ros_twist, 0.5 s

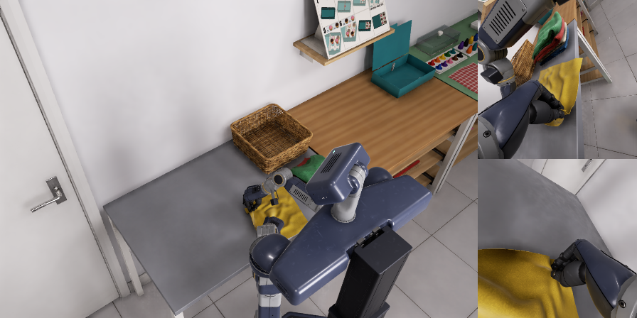R 524 -70 815, 2 3 -100, 64 76 3, 0, tips 14 40 124, 21 52 126, 4 49 125, -13 47 121, -28 49 109. L 343 -44 844, 17 0 -99, -46 88 -8, 0, tips 15 -40 126, 20 -53 126, 3 -50 127, -12 -47 122, -28 -49 109. Base. Camera -398 676 2389, 55 -41 -73, -60 -80 0

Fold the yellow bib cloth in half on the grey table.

right_twist: {linear: {x: 0.005, y: 0.001, z: 0.024}, angular: {x: 0.00, y: 0.00, z: 0.00}}
right_gripper: {position: 0.000}
right_thumb: {thumb_x: 0.000, thumb_y: 0.000, thumb_z: 0.000}
right_index: {index_x: 0.000, index_y: 0.000, index_z: 0.000}
right_middle: {middle_x: 0.000, middle_y: 0.000, middle_z: 0.000}
right_ring: {ring_x: 0.000, ring_y: 0.000, ring_z: 0.000}
right_little: {little_x: 0.000, little_y: 0.000, little_z: 0.000}
left_twist: {linear: {x: 0.006, y: 0.000, z: 0.012}, angular: {x: 0.00, y: 0.00, z: 0.00}}
left_gripper: {position: 0.000}
left_thumb: {thumb_x: 0.000, thumb_y: 0.000, thumb_z: 0.000}
left_index: {index_x: 0.000, index_y: 0.000, index_z: 0.000}
left_middle: {middle_x: 0.000, middle_y: 0.000, middle_z: 0.000}
left_ring: {ring_x: 0.000, ring_y: 0.000, ring_z: 0.000}
left_little: {little_x: 0.000, little_y: 0.000, little_z: 0.000}
cmd_vel: {linear: {x: 0.000, y: 0.000}, angular: {z: 0.000}}
